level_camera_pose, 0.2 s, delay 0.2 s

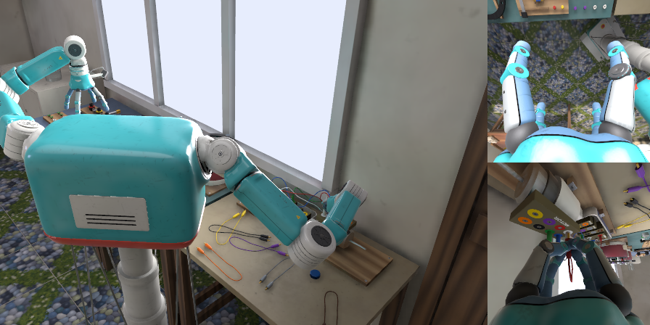R 319 862 1141, -9 79 61, -77 -44 46, 2, tips 0 -3 120, 6 0 123, 0 13 120, -13 0 120. L -557 571 1366, 0 100 1, 100 0 -5, 126, tips 0 73 123, 73 0 123, 0 -73 123, -73 0 123. Base. Camera 1046, 1 50 87, 100 -2 0
R580716535491579561423456546002t500500500i500500500m500500500r500500500 L361643592500600501600500495126t500500500i500500500m500500500r500500500 B500500500

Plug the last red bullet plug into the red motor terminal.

R583719543495576565418460540000t500518486i467500470m500474481r526500481 L361643592500600500600500495126
